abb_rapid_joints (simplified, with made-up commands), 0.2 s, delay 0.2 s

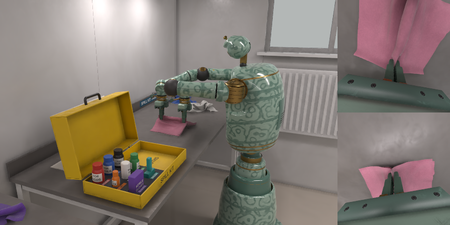R joints 105 -12 -122 40 -85 87 -158, 593 34 61, 1 1 -100, -1 -100 -1, 4. L joints 103 18 -104 106 116 -91 115, 430 36 61, 0 0 -100, 1 -100 0, 4. Torso joints 287. Base. Camera -253 1681 667, 41 -86 -30, -90 -43 -1
T_ROB_R: MoveAbsJ [104.5,-12.3,-122.4,39.6,-85.4,86.8,-158.4], v10, fine, tool0;
T_ROB_R: g_MoveTo 4.0;
T_ROB_L: MoveAbsJ [102.9,18.4,-104.3,105.5,116.4,-91.3,114.6], v10, fine, tool0;
T_ROB_L: g_MoveTo 3.6;
Set_torso [287.4];
Set_base [0.0,0.0,0.0];

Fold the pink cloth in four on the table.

T_ROB_R: MoveAbsJ [110.1,-11.8,-121.1,41.2,-84.2,91.7,-155.7], v150, fine, tool0;
T_ROB_R: g_MoveTo 2.0;
T_ROB_L: MoveAbsJ [108.6,22.1,-101.8,108.0,124.9,-95.6,109.0], v150, fine, tool0;
T_ROB_L: g_MoveTo 1.5;
